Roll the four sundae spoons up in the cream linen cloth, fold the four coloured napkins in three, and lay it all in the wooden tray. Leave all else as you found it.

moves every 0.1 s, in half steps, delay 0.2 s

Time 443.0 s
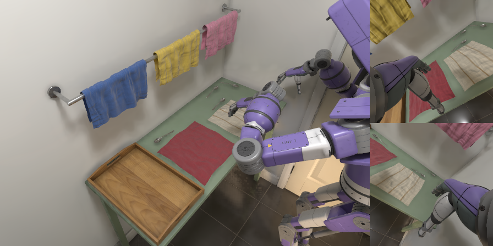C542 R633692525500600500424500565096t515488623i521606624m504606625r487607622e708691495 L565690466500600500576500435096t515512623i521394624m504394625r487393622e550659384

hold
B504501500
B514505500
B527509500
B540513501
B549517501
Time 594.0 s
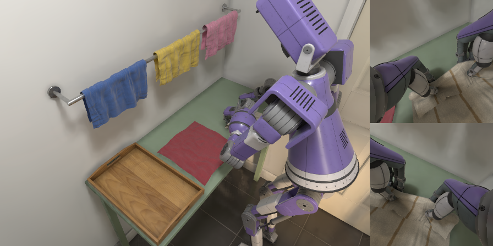C542 R580737535485598485425498566010t515530625i521555626m504554627r488548622e675692498 L563738515512598517576502435007t515471625i521448626m503450626r487452622e547700421

hold
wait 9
R500504500 L500496500500500502500
R502500500502500502500 L500492500
R502494500505500505500 L500486500505500505500
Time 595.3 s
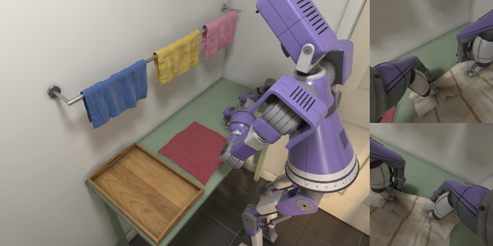C542 R580737535485598485425498566010t515529625i522555626m504554627r488548622e675692498 L563738515512598517576502435007t515470625i521448626m503450626r487452622e547700421

R502488500508500508500 L500482500508500507500
R502486498508500508500t501514497i499493498m500493497 L502484498508500508500
R503488497508500510500t501515496i499492497 L502486498508500510500
R503488497508500510500t501516496i499491497m500492497 L502486498508500510500
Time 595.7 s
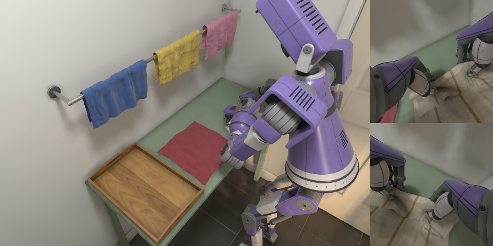C542 R580736535482598488425494565009t515530625i522555626m504554627r488548622e677692497 L563735515509598520575506435006t514470625i521448626m503450626r487452622e547700420

R503488497510500510500t501518495i499490497 L503486497508500510500
R503490497510500510500t501519494i499490496m501492496 L503490497508500510500
R503492497508500510500t501520494i499489496m501491496 L503490497508500510500
R503492497508500510500 L503490497508500510500
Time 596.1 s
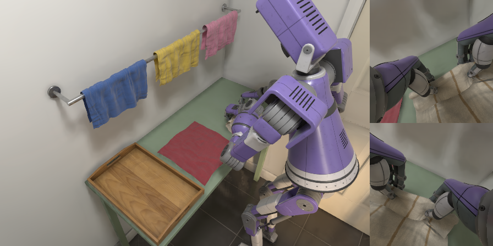C542 R580733535475597495425484565009t515530626i521554626m503553627r488548622e680691493 L563732515501597526574516435007t514470625i521448626m503450626r487452622e547701419

R503494497508500510500 L503492497510500510500
R505496497508500510500 L503496497510498510500
R505496497510500510500 L503496497508498508500e499500496
R505496497510500510500 L505496497508500508500
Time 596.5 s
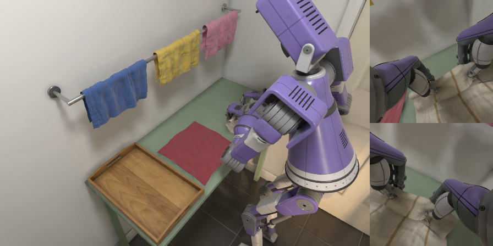C542 R581731534467594501427474563009t515530626i522554626m503553627r488548622e683690488 L564730514494594533572527436006t514470625i521448626m503450626r487452622e548701417

R503498497508500508500 L503498495508500508500m501507497
R503500497 L503500495505500505500
R502500498503500503500
L498500500500500502500
